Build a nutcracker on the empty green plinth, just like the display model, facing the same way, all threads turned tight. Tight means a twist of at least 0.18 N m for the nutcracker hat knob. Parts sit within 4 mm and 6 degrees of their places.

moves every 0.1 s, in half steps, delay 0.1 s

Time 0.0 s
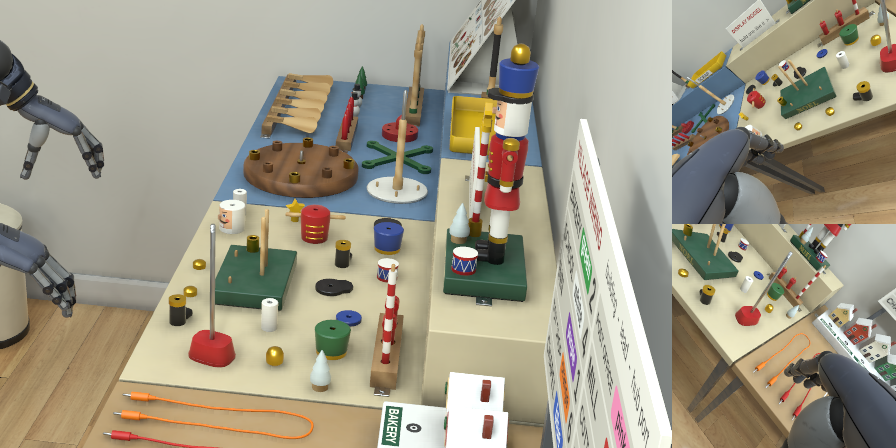C525 R407691586500600500598500522096t515488623i521606624m504606625r487607622l472604602e367674507 L396687693500600500402500478096t515512623i521394624m504394625r487393622l472396602e327672747

hold
R500496500 L500496500
R500484500e500484500 L500484500e500484500
R500470500e500468500 L500470500e500468500
R498458501e500458500 L498458501e500458500
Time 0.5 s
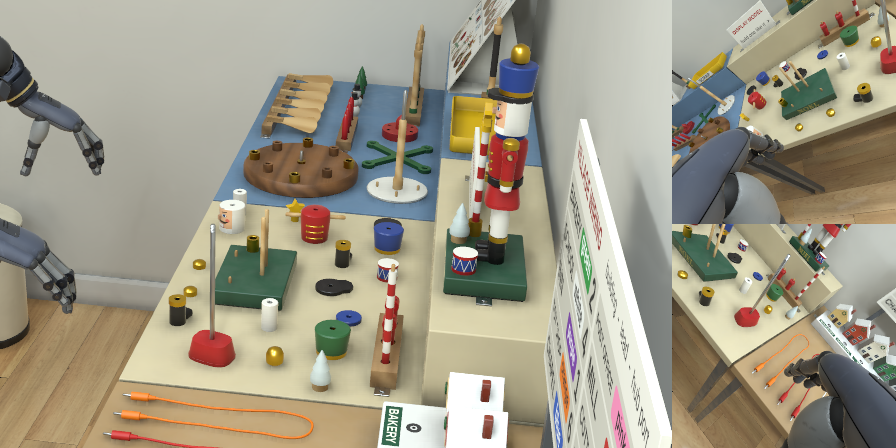C525 R407687586500600500598500522096t515488623i521606624m504606625r487607622l472604602e367671507 L396683693500600500402500478096t515512623i521394624m504394625r487393622l472396602e327669747

R498450501e501454502 L498450501e502454499
R500444500e503452503 L500444500e502450499
R500448500e501454502 L500448500e502452499
R500458500e500456500 L500458500e500458500
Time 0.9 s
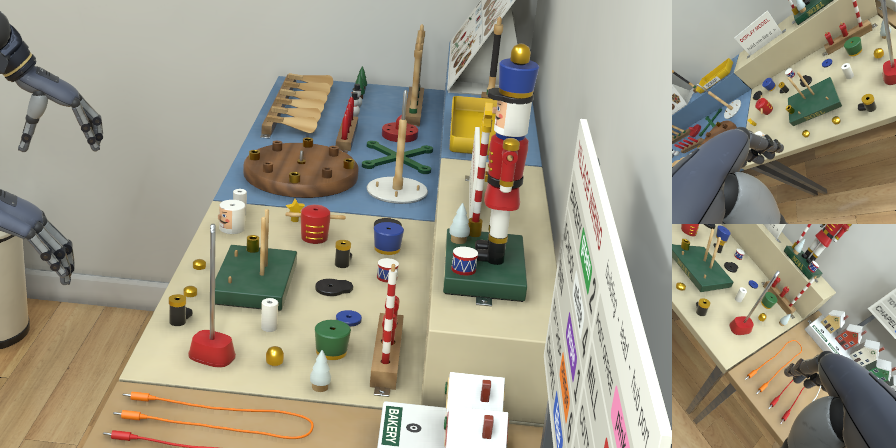C525 R407676586500600500598500522096t515488623i521606624m504606625r487607622l472604602e367660508 L396672693500600500402500478096t515512623i521394624m504394625r487393622l472396602e328658746

R500460500e499458498 L500458500e500458500
R500456500e500456500 L500456500e500456500
R500456500e499456498 L500456500e500456500
R500458500e499456498 L499458498e500456500
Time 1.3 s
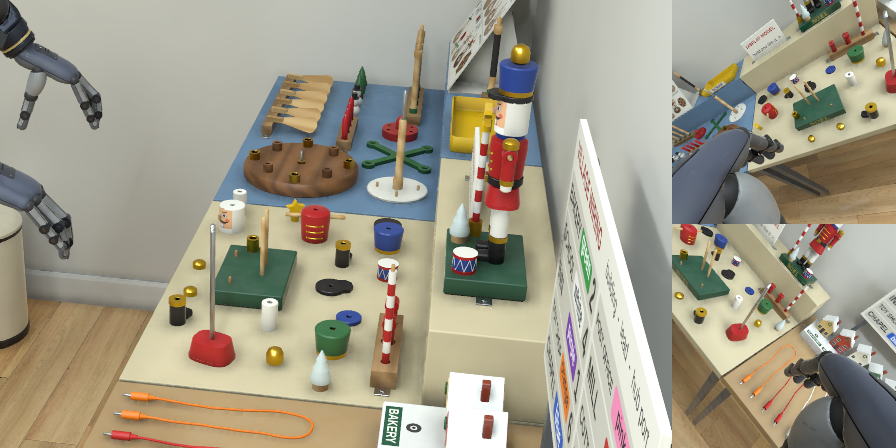C525 R407666586500600500598500522096t515488623i521606624m504606625r487607622l472604602e367651507 L396662693500600500402500478096t515512623i521394624m504394625r487393622l472396602e328648746

R499464498e497460497 L499466498e498460501
R500476500e497470497 L500478500e497472503
hold
hold
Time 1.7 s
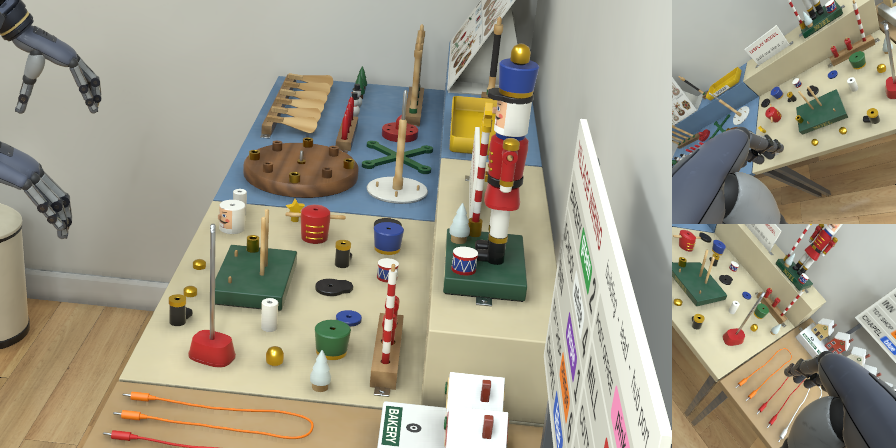C525 R407661586500600500598500522096t515488623i521606624m504606625r487607622l472604602e367644507 L396657693500600500402500478096t515512623i521394624m504394625r487393622l472396602e327642747

hold
hold
hold
B501500501
B504500505
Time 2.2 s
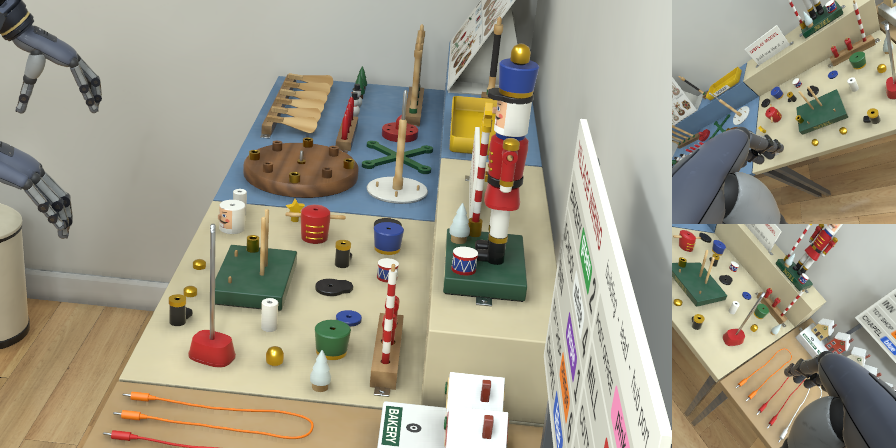C525 R407661586500600500598500522096t515488623i521606624m504606625r487607622l472604602e367644507 L396657693500600500402500478096t515512623i521394624m504394625r487393622l472396602e327642747

R500500500 B510500514
B517500524
R504502505 L504502505 B524501533
L502502506 B530501541
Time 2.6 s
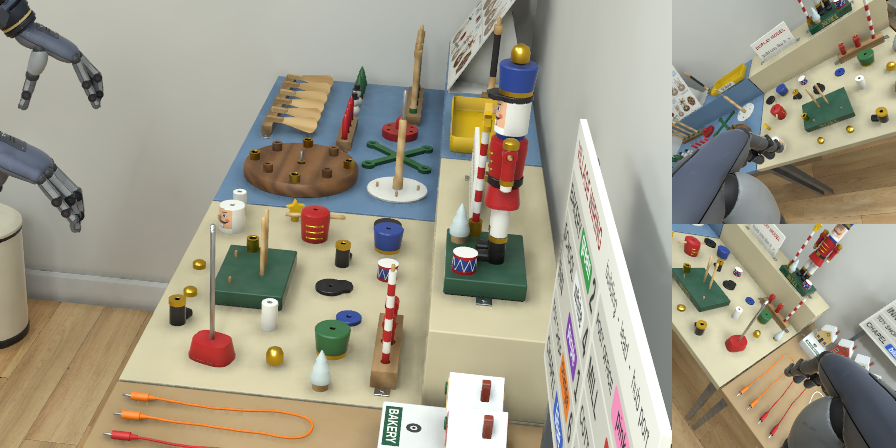C525 R413661593500600500596500527096t515488623i521606624m504606625r487607622l472604602e381644515 L397657700500600500404500473096t515512623i521394624m504394625r487393622l472396602e325642751

B536502548
B541502555
B545503561
R502500504 B549503567
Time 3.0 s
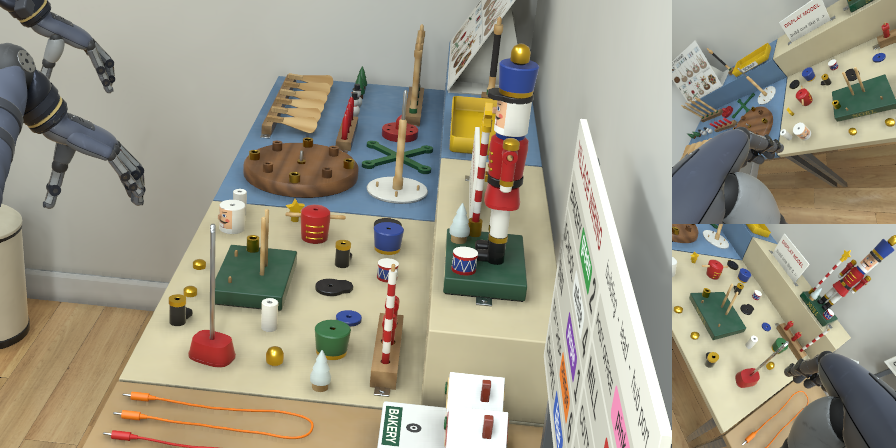C525 R431661619500600500591500542096t515488623i521606624m504606625r487607622l472604602e414644539 L398657722500600500409500459096t515512623i521394624m504394625r487393622l472396602e319642762

B553503571
B556504574
L499500503 B558504579
L497500503 B559504579
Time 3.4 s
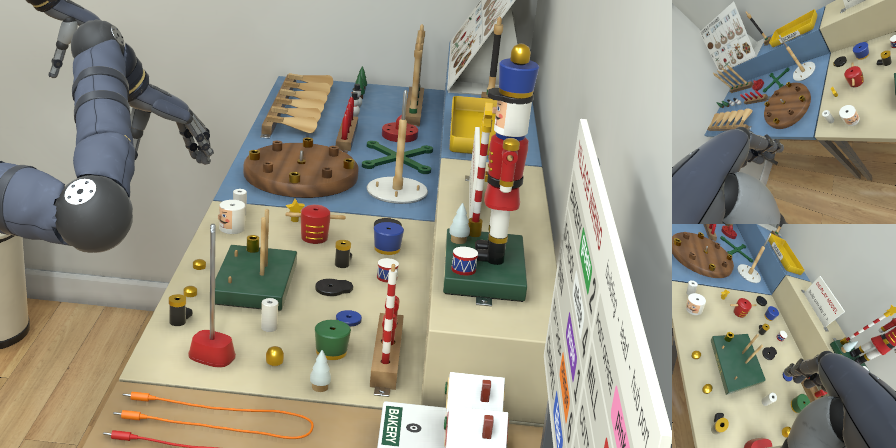C525 R450661661500600500579500561096t515488623i521606624m504606625r487607622l472604602e451644580 L394657754500600500421500439096t515512623i521394624m504394625r487393622l472396602e308642775

R497498503 B559505579
B558505579
B557504576
B555504572
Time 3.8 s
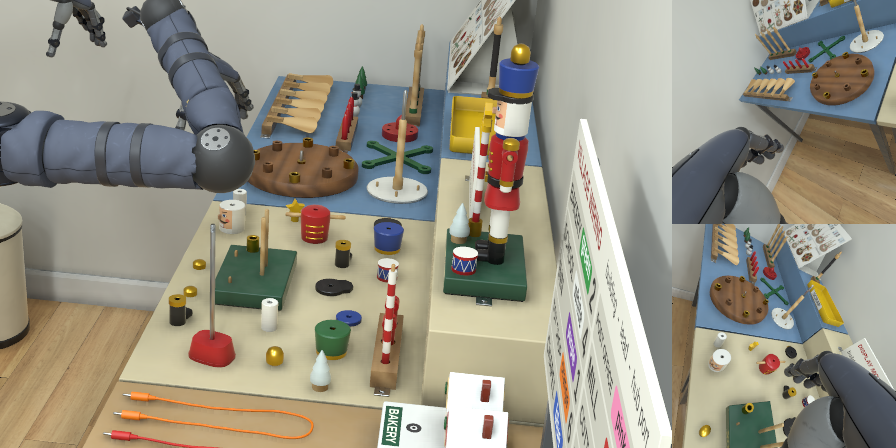C525 R458661711500600500562500579096t515488623i521606624m504606625r487607622l472604602e480644631 L382657787500600500438500422096t515512623i521394624m504394625r487393622l472396602e293642786

B552504570
B548504565
R497498497 B544503558
R498498496 B539503551
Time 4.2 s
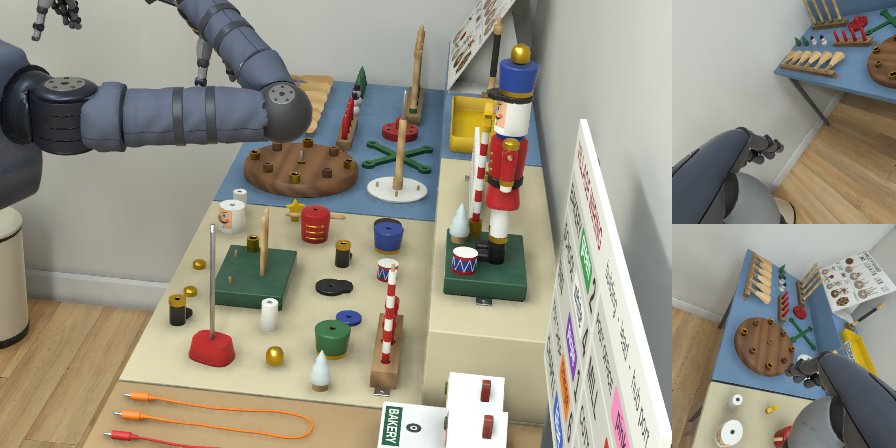C525 R456661754500600500544500590096t515488623i521606624m504606625r487607622l472604602e494644679 L365657812500600500456500410096t515512623i521394624m504394625r487393622l472396602e278642792

L501498497 B534502544
B528502536
R500498496 B521501527
L500498496 B515501519
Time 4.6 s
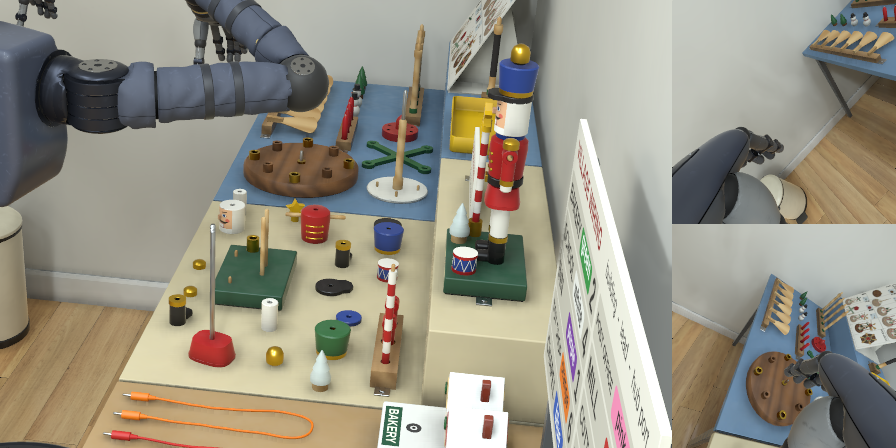C525 R450661780500600500532500595096t515488623i521606624m504606625r487607622l472604602e497644707 L352657826500600500468500405096t515512623i521394624m504394625r487393622l472396602e270642794

B508501511
R502498495 B502501503
B500501496
R500500496 B500501489
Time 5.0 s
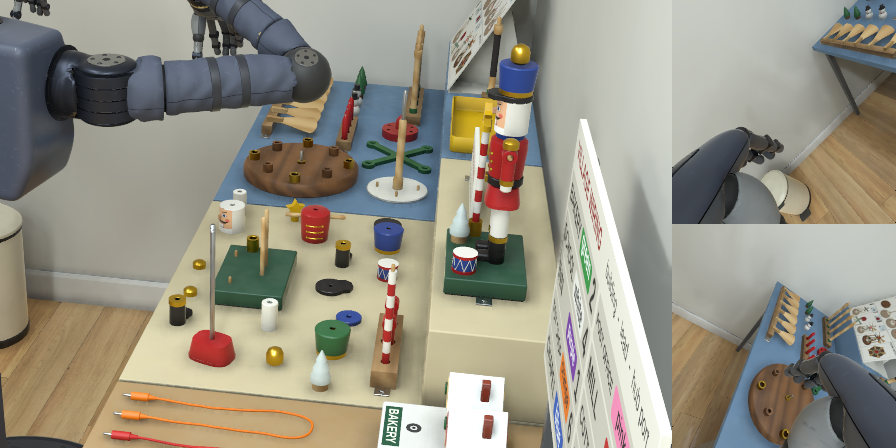C525 R449661784500600500530500595096t515488623i521606624m504606625r487607622l472604602e498644710 L350657828500600500470500405096t515512623i521394624m504394625r487393622l472396602e270642795

B499501480
L503500503 B499501471
R501500497 B500501464
B500501457
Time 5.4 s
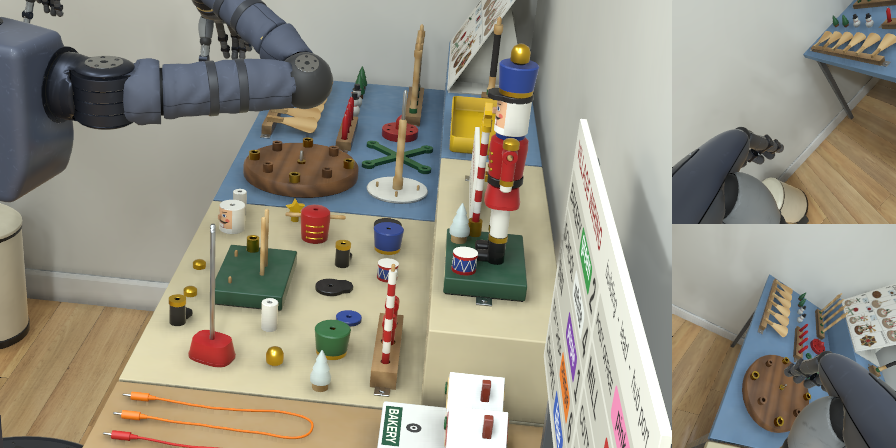C525 R456661777500600500537500593096t515488623i521606624m504606625r487607622l472604602e499644698 L361657828500600500463500407096t515512623i521394624m504394625r487393622l472396602e280642802

L502500499 B500501450
R502500499 B501501444
B501501438
R502500499 L502500499 B500501433
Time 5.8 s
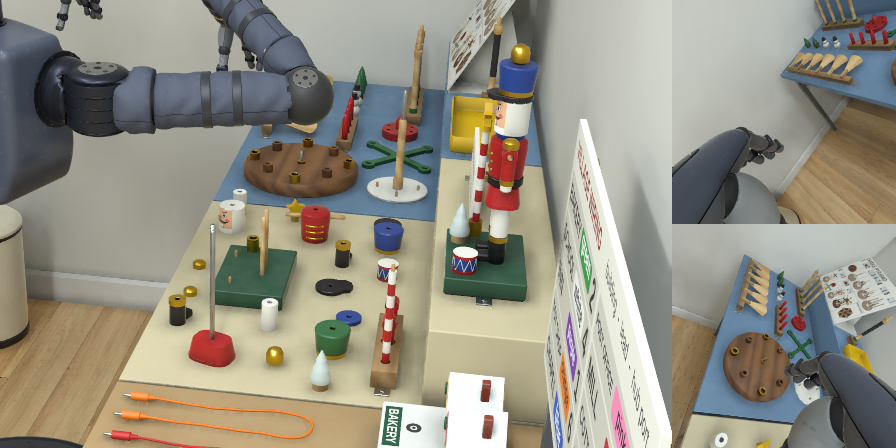C525 R468661760500600500551500586096t515488623i521606624m504606625r487607622l472604602e498644674 L383657826500600500449500414096t515512623i521394624m504394625r487393622l472396602e300642814

B500501429
R500498496 B501501426
B501501423
L500500500 B500501420
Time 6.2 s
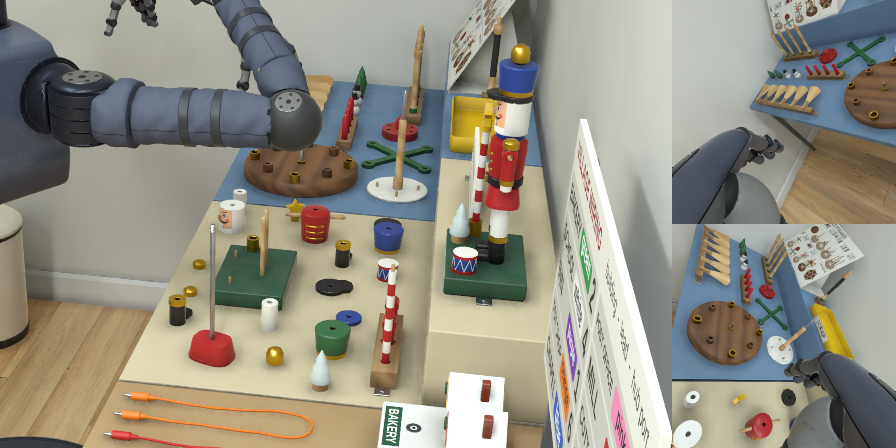C525 R481661733500600500569500573096t515488623i521606624m504606625r487607622l472604602e491644642 L412657817500600500431500427096t515512623i521394624m504394625r487393622l472396602e330642824

B501501419
B501501419
B501501418
B501501419
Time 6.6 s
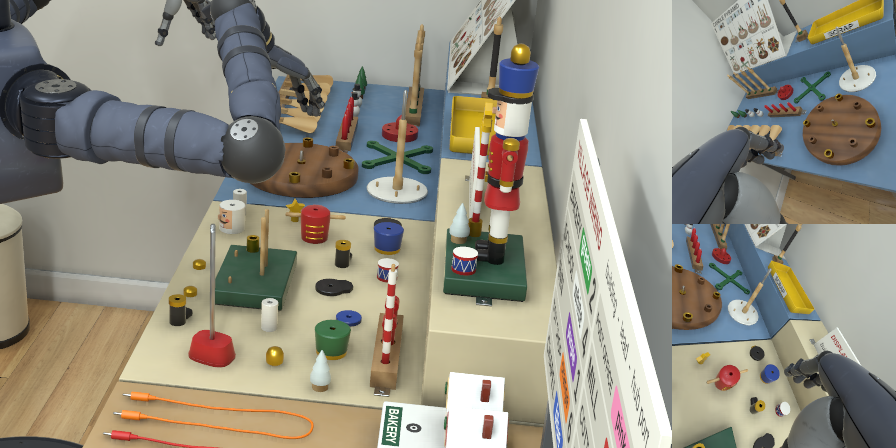C525 R488661701500600500585500553096t515488623i521606624m504606625r487607622l472604602e474644610 L442657799500600500415500447096t515512623i521394624m504394625r487393622l472396602e364642827

B501501420
B501501422
B501501426
B501501430
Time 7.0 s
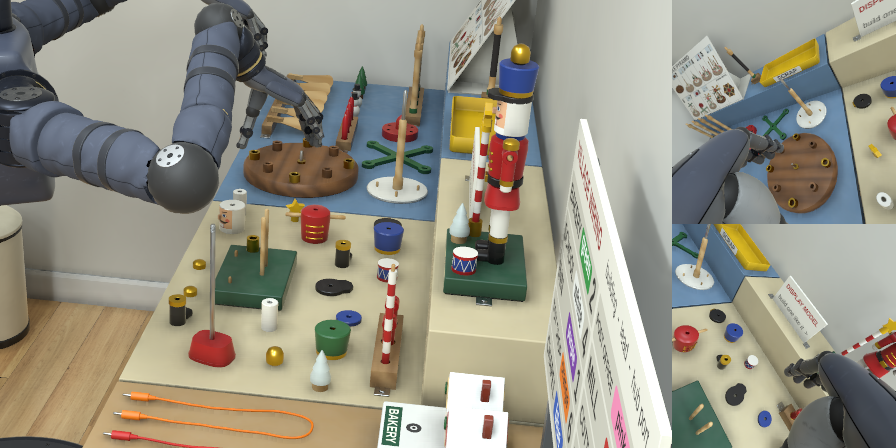C525 R487661669500600500595500531096t515488623i521606624m504606625r487607622l472604602e452644585 L466657776500600500405500469096t515512623i521394624m504394625r487393622l472396602e397642821

B501502434
B501502439
B501502444
R499500503 B502502450
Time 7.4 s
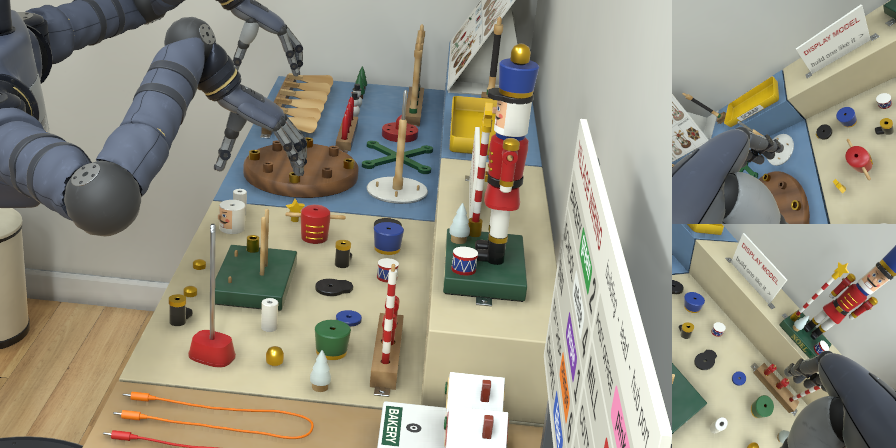C525 R481661644500600500599500512096t515488623i521606624m504606625r487607622l472604602e430644569 L481657752500600500401500488096t515512623i521394624m504394625r487393622l472396602e421642812

L499500503 B502502457
B501502463
B501502470
B501502479
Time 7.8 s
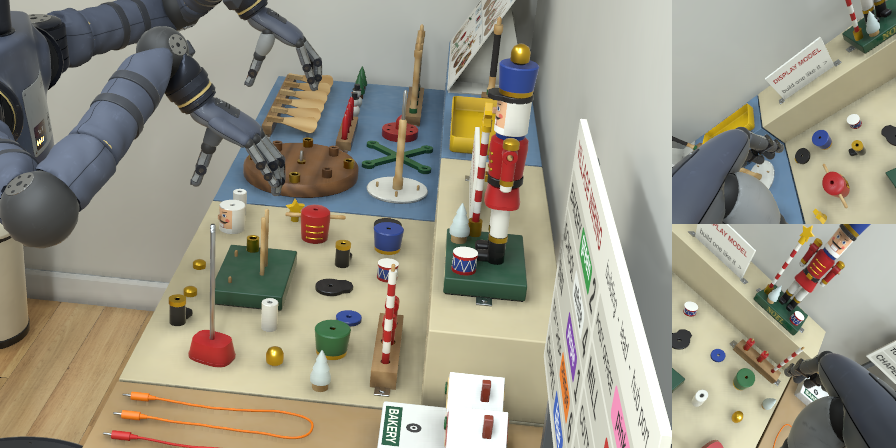C525 R474661629500600500600500499096t515488623i521606624m504606625r487607622l472604602e416644561 L488657736500600500400500501096t515512623i521394624m504394625r487393622l472396602e435642804

R501500502 L499500503 B501502486
R502500504
hold
hold
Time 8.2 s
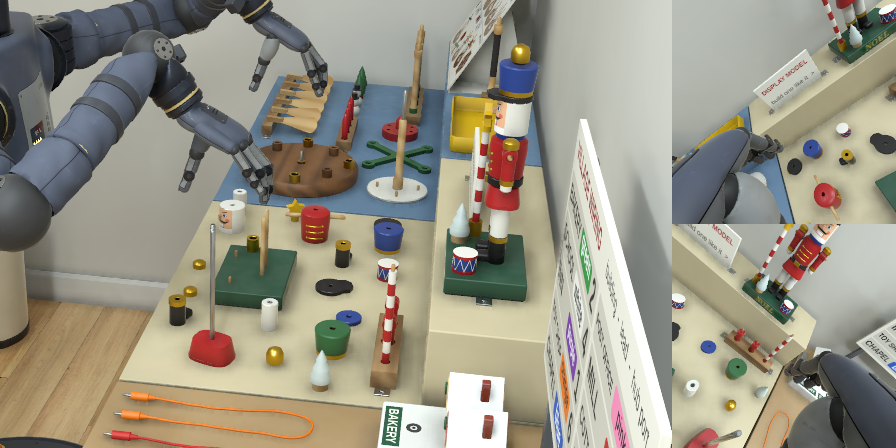C525 R472661626500600500600500496096t515488623i521606624m504606625r487607622l472604602e413644560 L490657732500600500400500505096t515512623i521394624m504394625r487393622l472396602e438642802

hold
hold
L486508482500516500500t500494501i500506501m500507500r500507500l500505503 B500500500
L474516465500530500500t500489501i500512501m500512500r500512500l500509505
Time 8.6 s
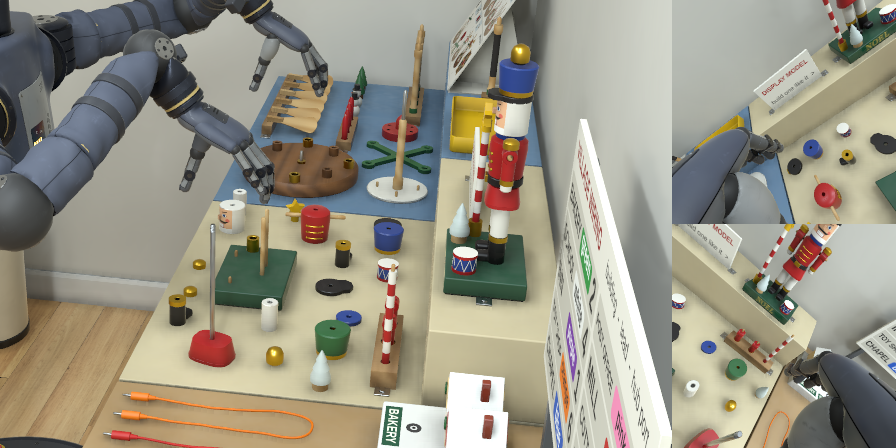C525 R472661626500600500600500496096t515488623i521606624m504606625r487607622l472604602e413644560 L489658731500600500400500509096t515511623i521396625m504395625r488395622l472397603e438643802

L465524452500536500500t500488501i500513501m500512500r500512500l500509504
L456532442500538500500t500487500i500512500m500512500r500512500l501510504
L452536438500538500500t500488500i500511500m500512500r500512500l501508503
L451536434500538500500t500488500i500511500m500512500r500512500l500513502
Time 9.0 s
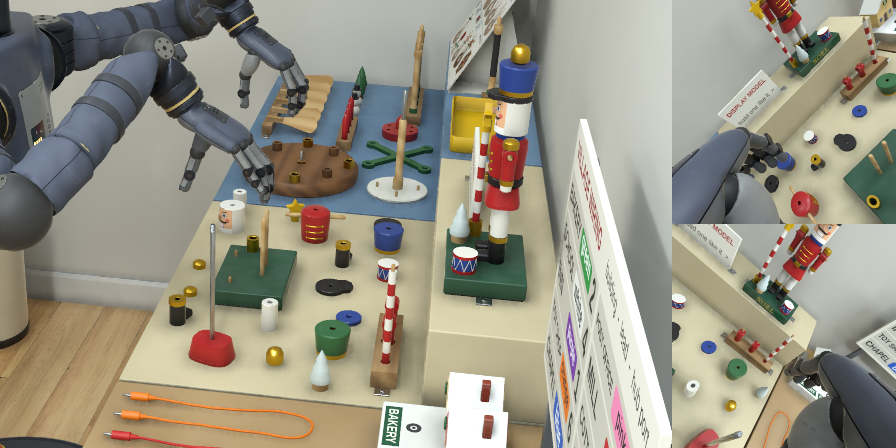C525 R472661626500600500600500496096t515488623i521606624m504606625r487607622l472604602e413644560 L480664719500600500407500537067t515494624i521413626m504412625r488412622l473409608e439647801

L448538433498540501500t500488500i500511500m500512500r500512500l500514501
L447540431498540501500t500498500i500501500m500501500r500506500l500506500
L447540431500538500500t500489499i500505499m500502499r500505500l500503499
L448540433500538500500t500497500i500504500m500505500r500503500l500502500e523514467
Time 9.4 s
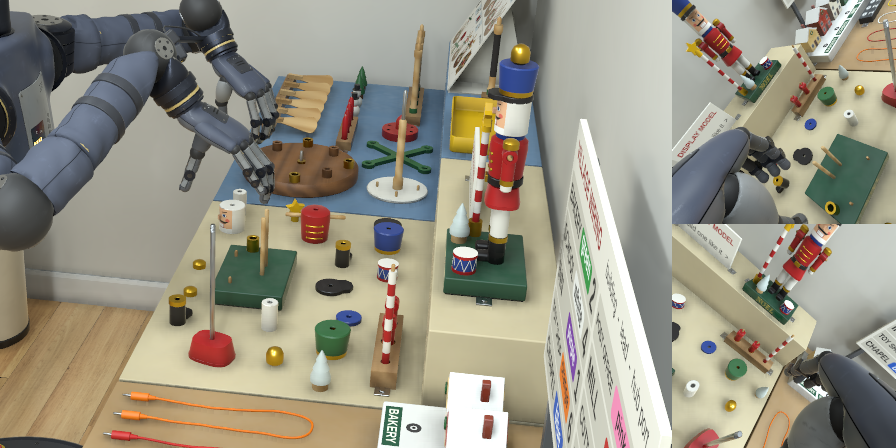C525 R472661626500600500600500496096t515488623i521606624m504606625r487607622l472604602e413644560 L468673704500600500422500563050t515485624i521421625m504419625r488422622l473421609e444652795

L452542433501538502500t500497500m500505500r500503500
L456540436498538501500t500500501m500504500l500501500
L459540439498538501500t500490498i500505499
L464542441500538500500t500499500i500501500m499500500
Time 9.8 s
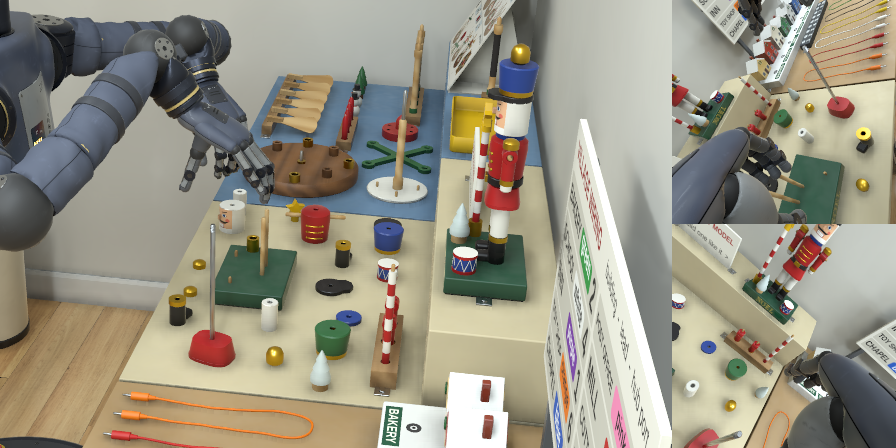C525 R472661626500600500600500496096t515488623i521606624m504606625r487607622l472604602e413644560 L458682689500600500444500583039t515479624i521426625m504425625r488425622l473423609e449657787

L470540443500538500500i500499500m500501500
L472540444498538501500
L476540449498538501500i500499500
L482540451500538500500
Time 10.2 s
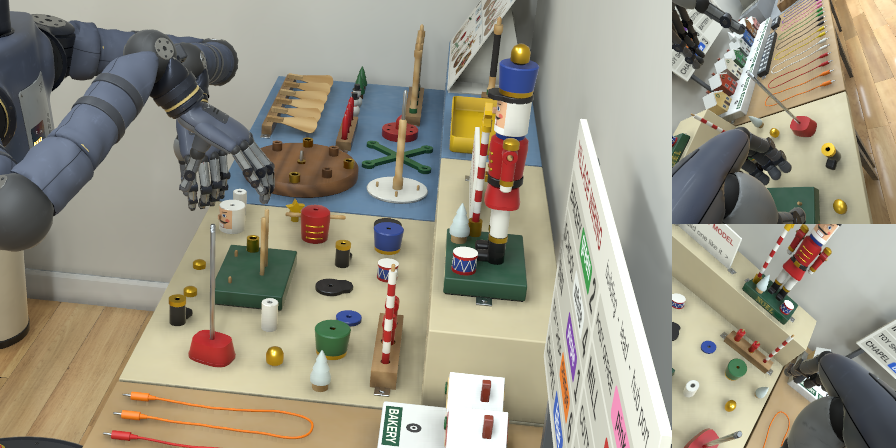C525 R472661626500600500600500496096t515488623i521606624m504606625r487607622l472604602e413644560 L452691677500600500470500595039t515480624i521426625m504426625r488425622l473423609e453663777

L487540453500538500500
L490540456498538501500
L494540461498538501500
L499540461499538498500
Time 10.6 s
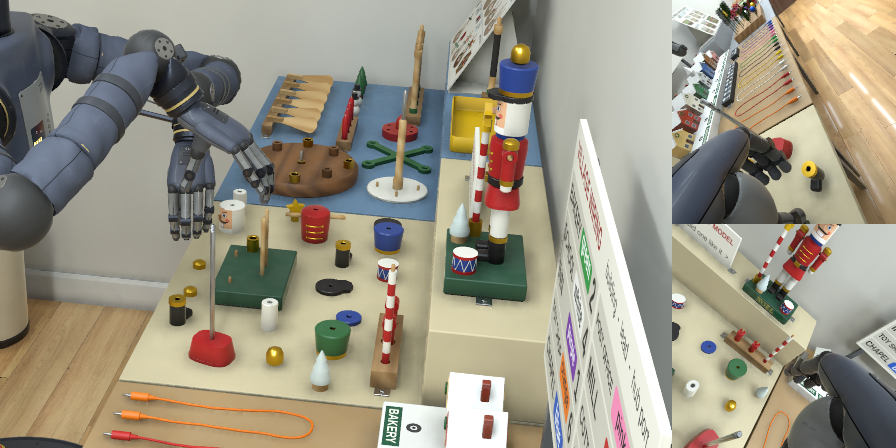C525 R472661626500600500600500496096t515488623i521606624m504606625r487607622l472604602e413644560 L450700667500600500500500600039t515480624i521426625m504426625r488425622l473423609e455669769

L500540463499538498500
L500538463498538501500
L500538465500538500500
L501536467500538500500
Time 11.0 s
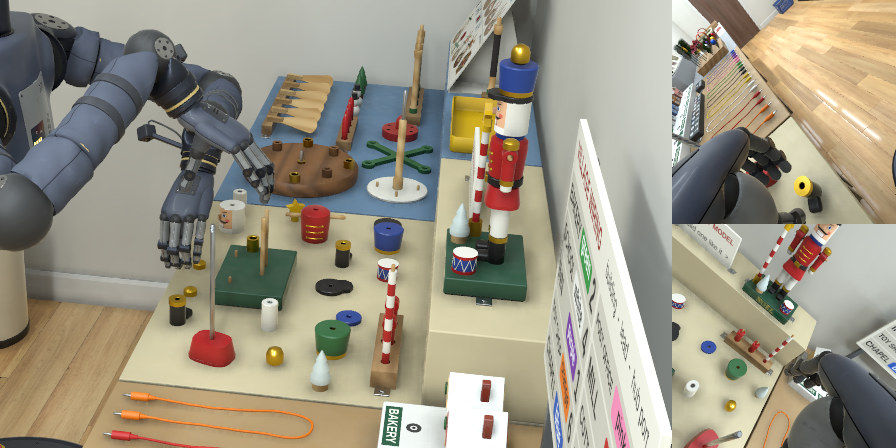C525 R472661626500600500600500496096t515488623i521606624m504606625r487607622l472604602e413644560 L450709659500600500529500596039t515480624i521426625m504426625r488425622l473423609e456674759

L502532473500538500500
L500528478500534500500
L499516487499522498500
hold
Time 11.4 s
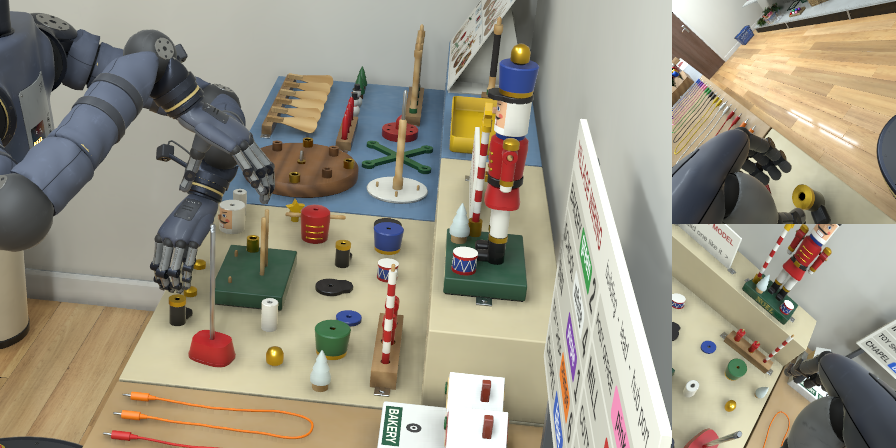C525 R472661626500600500600500496096t515488623i521606624m504606625r487607622l472604602e413644560 L450715654500600501551500586039t515480624i521426625m504426625r488425622l473423609e456676751

hold
hold
hold
L502522499498500501500
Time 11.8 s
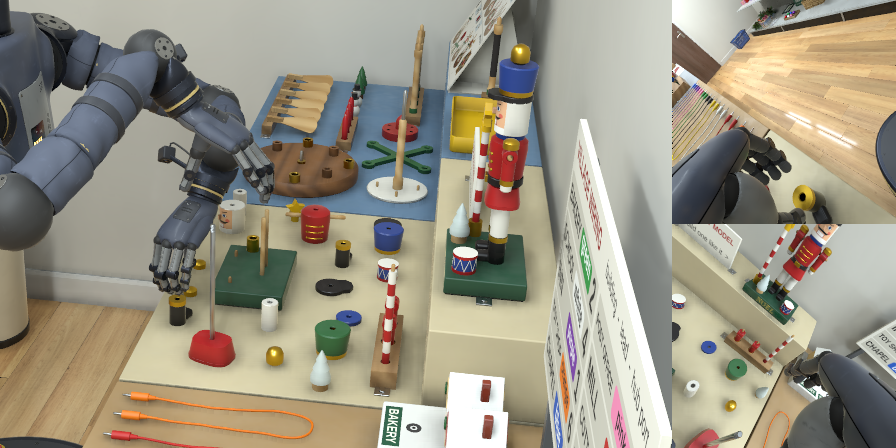C525 R472661626500600500600500496096t515488623i521606624m504606625r487607622l472604602e413644560 L450715654500600500551500586039t515480624i521426625m504426625r488425622l473423609e456676751

L502544499t500496500i500504500m500504500r500504500l500504500
L501550502t500495500i500505500r500505500l500505500e493518503
L501540502500502500500t500495500i500505500m500504500r500505500l500505500
L500522500t500496500i500505500m500504500r500505500l500505500
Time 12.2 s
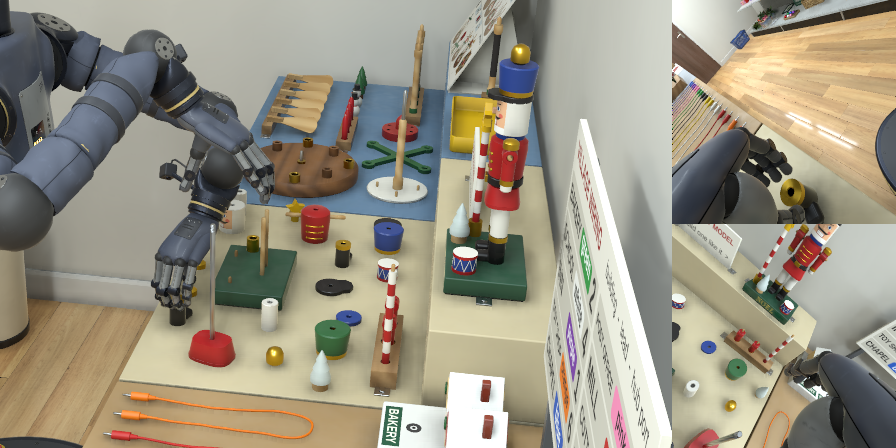C525 R472661626500600500600500496096t515488623i521606624m504606625r487607622l472604602e413644560 L450724654500600500552500586031t515476624i521430625m504430625r488430622l472428609e454680751

Lt500496500i500505500m500504500r500505500l500505500
Lt500496500i500505500m500504500r500505500l500505500
Lt499500500i500501500m500504500r500505500l500505500
Lt500501500m500504501r500505500l500505500
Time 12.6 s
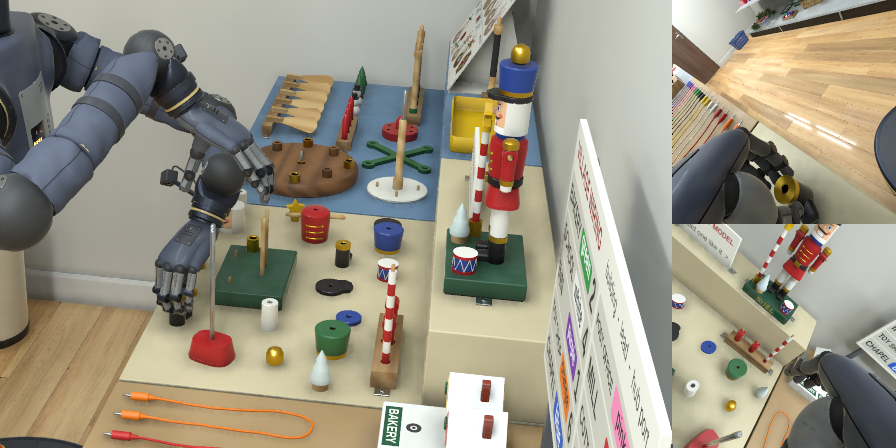C525 R472661626500600500600500496096t515488623i521606624m504606625r487607622l472604602e413644560 L450725654500600500552500586025t515474625i521434626m504434625r488436622l472434609e454681751

Lm500502500r500505500l500505500
Lt501493498i500504499m500500499r500503500l500502500
Lt501488498i500506499m500500499l500501500
Lt500490498i500505499
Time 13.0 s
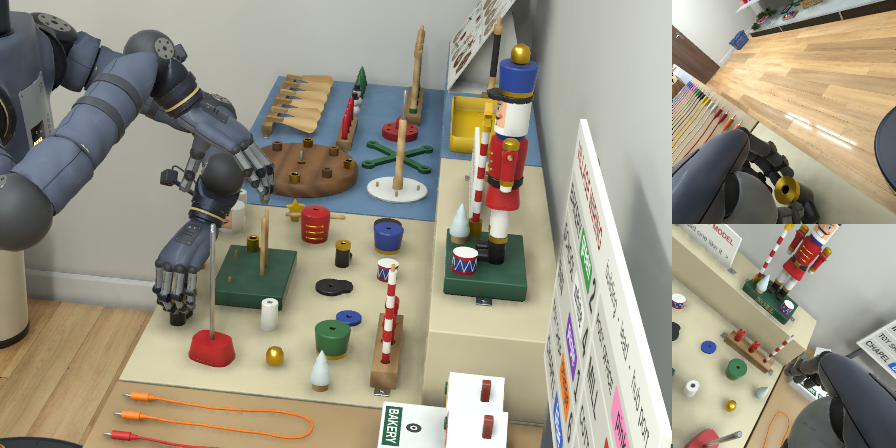C525 R472661626500600500600500496096t515488623i521606624m504606625r487607622l472604602e413644560 L450725654500600500552500586024t515473624i521434626m504435625r488440622l472438609e454681751

Lm500502499
L500498500500498500500i500507498
L500482500500494500500t501492498m500503499
L500464500500488500500
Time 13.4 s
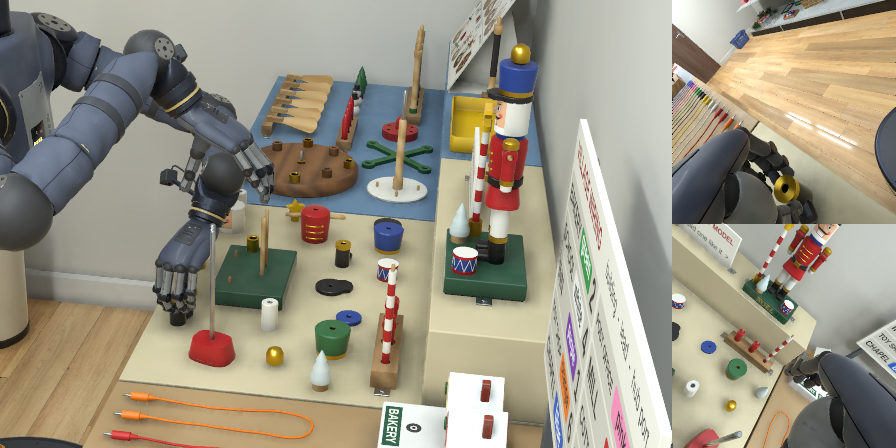C525 R472661626500600500600500496096t515488623i521606624m504606625r487607622l472604602e413644560 L450723654500600500550500587023t515472624i522434626m504435625r488440622l472438609e454680751

L503460501500476500500t501491498
L505462502500466500500
L507462501500462500500
L507462501500462500500t502490497i499507498
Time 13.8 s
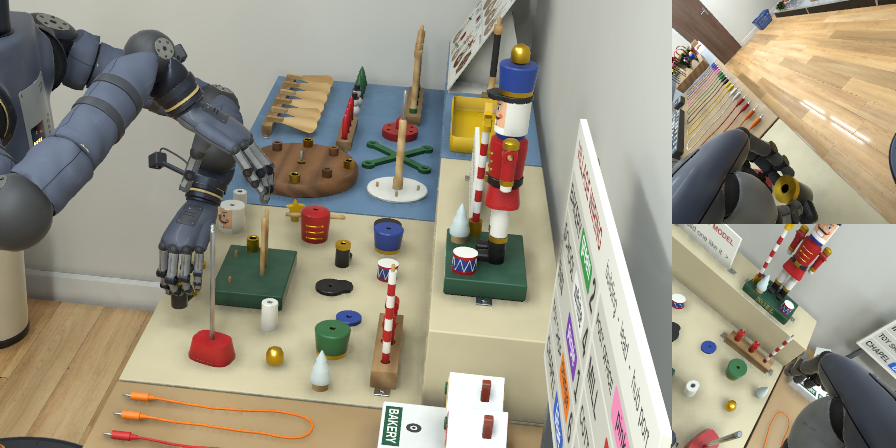C525 R472661626500600500600500496096t515488623i521606624m504606625r487607622l472604602e413644560 L451715654500600500529500596023t515472624i522435625m504435625r488440622l472438609e455676755

L507462501500462500500t502488497
L510462502500462500500
L512462502500462500500i499508498
L512460503500462500500
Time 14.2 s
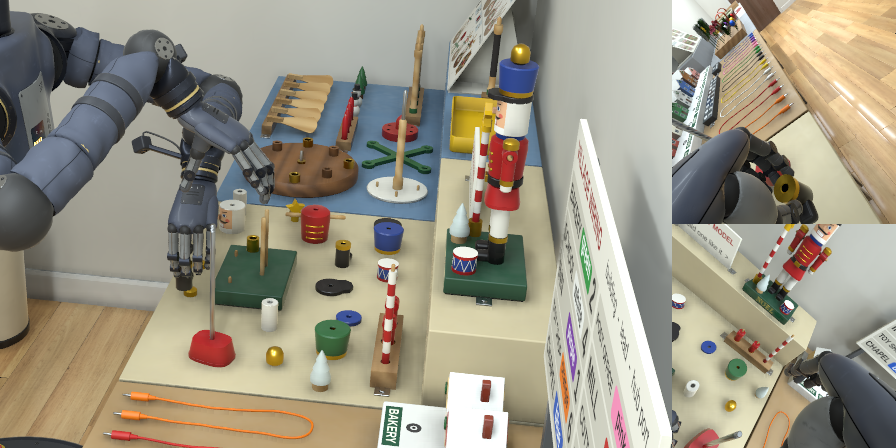C525 R472661626500600500600500496096t515488623i521606624m504606625r487607622l472604602e413644560 L454706654500600500500500600022t515472624i521434626m504435625r488440622l472438609e456672757

L512460503500462500500
L514460503500462500500
L514460503500464500500
L515462505501464502500e508470492
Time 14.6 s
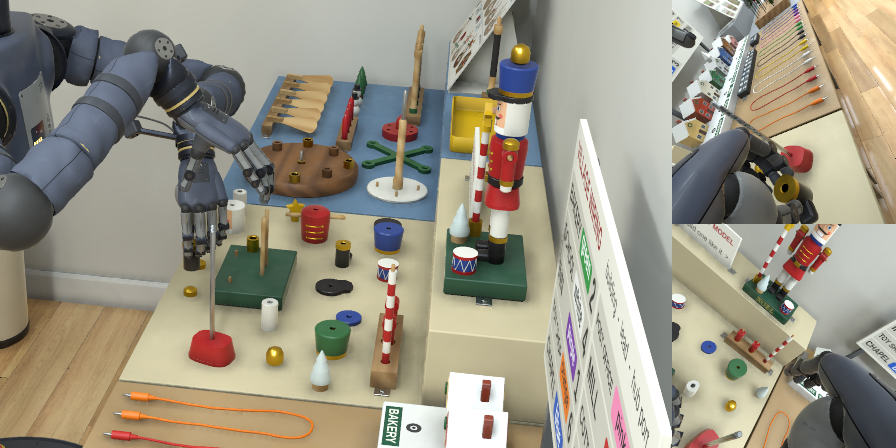C525 R472661626500600500600500496096t515488623i521606624m504606625r487607622l472604602e413644560 L457698655500600499471500596022t515472624i521434626m504435625r488440622l472438609e458667757

L516464508500462500500
L518468512500462500500
L520470516500462500500
L522472521500462500500
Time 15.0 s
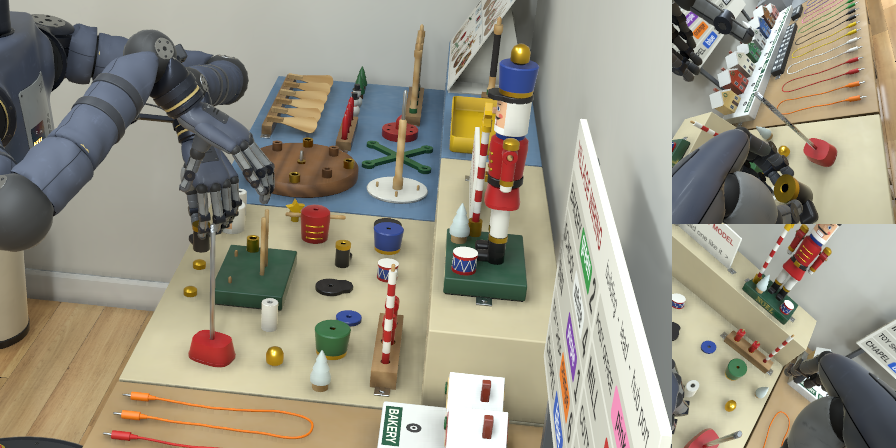C525 R472661626500600500600500496096t515488623i521606624m504606625r487607622l472604602e413644560 L461690658500600499445500583022t515472624i521434626m504435625r488440622l472438609e459662756

L525476524500462500500
L529480529502462499500
L533486536502462499500
L537490541501462502500
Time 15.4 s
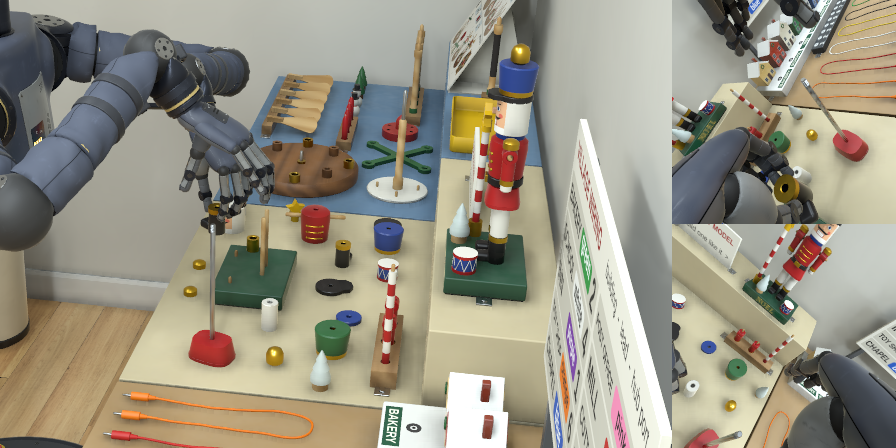C525 R472661626500600500600500496096t515488623i521606624m504606625r487607622l472604602e413644560 L467686664500600499423500564022t515472624i521434626m504435625r488440622l472438609e459659758

L540496548501462502500
L543500556502462499500
L546504559502464499500e493492535
L546506557500464500500
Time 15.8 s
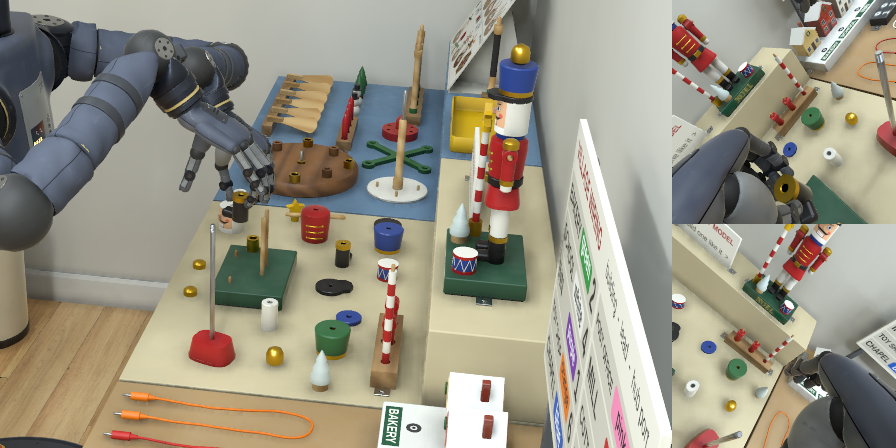C525 R472661626500600500600500496096t515488623i521606624m504606625r487607622l472604602e413644560 L477686676499600500408500539022t515472624i521434626m504435625r488440622l472438609e458658765

L541508552500462500500
L534510544500464500500
L519506525502478499500
L506502508t501490498m500503499
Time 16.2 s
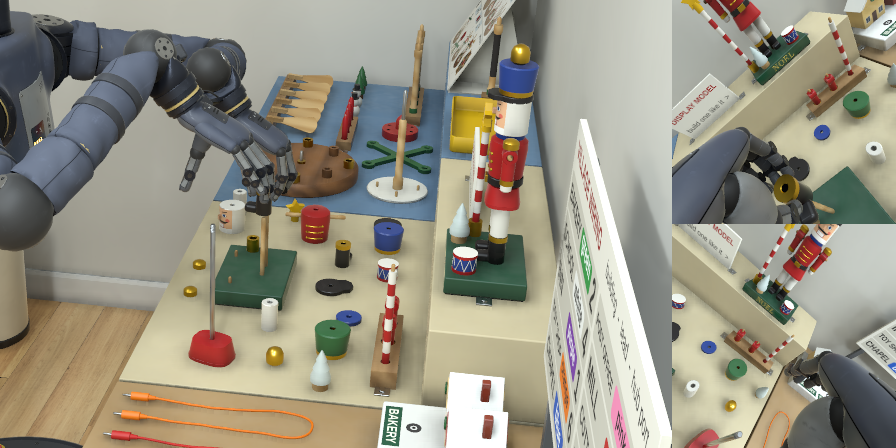C525 R472661626500600500600500496096t515488623i521606624m504606625r487607622l472604602e413644560 L484687685499600499401500516022t515472624i521434626m504435625r488440622l472438609e457658768

hold
hold
L496506502500496500500
L494514502499492498500
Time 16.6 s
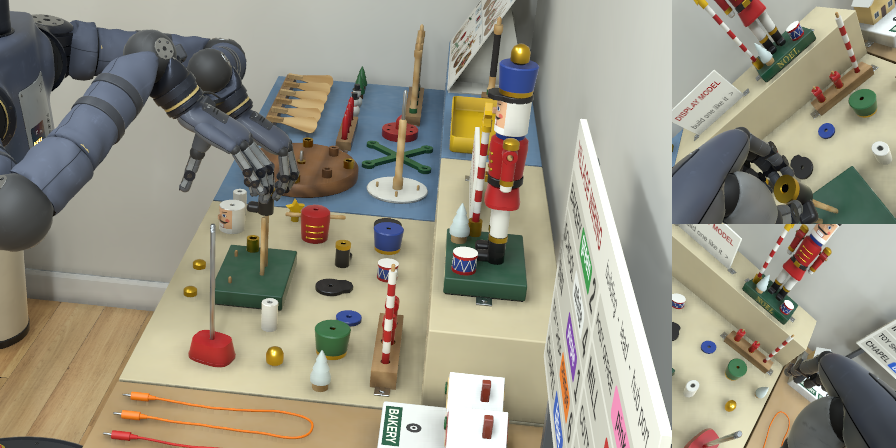C525 R472661626500600500600500496096t515488623i521606624m504606625r487607622l472604602e413644560 L484688685500600500401500514022t515472624i521434626m504435625r488440622l472438609e457658768

L496518500
L497518499500498500500
L500524500
L501536502
